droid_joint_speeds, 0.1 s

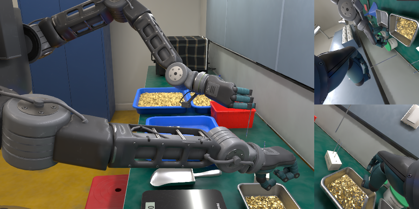R joints 72 13 -85 40 84 -16 -6, 809 -56 96, 36 21 -91, 79 45 42, 6, tips 18 31 107, 18 62 108, 7 43 74, -10 40 66. L joints 117 13 -146 86 165 36 -108, 759 69 258, 95 23 -22, -23 97 -1, 0, tips 18 -39 106, 19 -51 108, 6 -45 64, -10 -43 57. Torso joints 286. Base. Camera 610 -674 488, -15 94 -31, 99 15 -2

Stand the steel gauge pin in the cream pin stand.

[0.00, -0.03, 0.01, -0.04, 0.02, 0.00, -0.03, 0.93, 0.000, 0.000, 0.000, 0.000, 0.000, 0.000, 0.000, 0.000, 0.000, 0.000, 0.000, 0.000, -0.57, 0.60, 0.71, -0.48, -1.53, -0.77, 0.32, 1.00, 0.000, 0.000, 0.000, 0.000, 0.000, 0.000, 0.000, 0.000, 0.000, 0.000, 0.000, 0.000, 0.001, 0.000, 0.000, 0.00]
